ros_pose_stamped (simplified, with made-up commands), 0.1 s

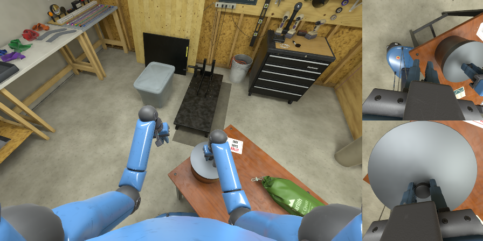R 444 -163 155, 1 0 -100, 13 -99 0, 31. L 492 85 265, 1 -21 -98, 6 -98 21, 15. Base. Head 0 54. Camera 103 0 975, 59 0 -81, 0 -100 0
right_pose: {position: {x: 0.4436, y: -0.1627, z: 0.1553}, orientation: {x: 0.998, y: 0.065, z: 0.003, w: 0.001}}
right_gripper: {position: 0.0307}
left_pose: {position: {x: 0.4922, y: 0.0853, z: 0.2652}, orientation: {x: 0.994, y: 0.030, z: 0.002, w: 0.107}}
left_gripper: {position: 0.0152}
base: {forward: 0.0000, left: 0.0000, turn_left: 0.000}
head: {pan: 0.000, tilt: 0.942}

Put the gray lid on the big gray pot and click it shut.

right_pose: {position: {x: 0.4419, y: -0.1627, z: 0.1530}, orientation: {x: 0.998, y: 0.065, z: 0.001, w: 0.001}}
right_gripper: {position: 0.0507}
left_pose: {position: {x: 0.4927, y: 0.0852, z: 0.2655}, orientation: {x: 0.994, y: 0.030, z: 0.002, w: 0.107}}
base: {forward: 0.0001, left: 0.0000, turn_left: 0.000}
